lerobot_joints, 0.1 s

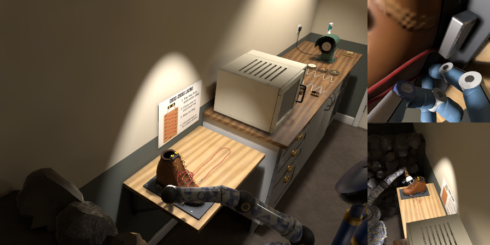R joints -17 53 23 40 -63 94 -43, 689 99 843, 30 -64 -71, 39 76 -52, 15, tips 0 28 102, 8 4 147, -8 4 147. Torso joints 255. Base. Camera 121 1125 2038, 38 -75 -54, -87 -48 5
{"j1.pos": -17.3, "j2.pos": 53.4, "j3.pos": 23.0, "j4.pos": 39.6, "j5.pos": -63.1, "j6.pos": 94.4, "j7.pos": -42.5, "grip.pos": 10, "thumb_x.pos": 0.0, "thumb_y.pos": 28.0, "thumb_z.pos": 102.4, "index_x.pos": 7.7, "index_y.pos": 4.4, "index_z.pos": 146.9, "middle_x.pos": -7.8, "middle_y.pos": 4.5, "middle_z.pos": 147.1, "t1.pos": 254.9, "forward.pos": 0.0, "left.pos": 0.0, "turn_left.pos": 0.0}

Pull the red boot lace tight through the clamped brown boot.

{"j1.pos": -17.6, "j2.pos": 54.0, "j3.pos": 22.9, "j4.pos": 38.9, "j5.pos": -63.2, "j6.pos": 94.5, "j7.pos": -42.5, "grip.pos": 10, "thumb_x.pos": 0.0, "thumb_y.pos": 27.5, "thumb_z.pos": 100.4, "index_x.pos": 7.9, "index_y.pos": 4.3, "index_z.pos": 146.7, "middle_x.pos": -7.4, "middle_y.pos": 4.4, "middle_z.pos": 147.0, "t1.pos": 254.9, "forward.pos": 0.0, "left.pos": 0.0, "turn_left.pos": 0.0}
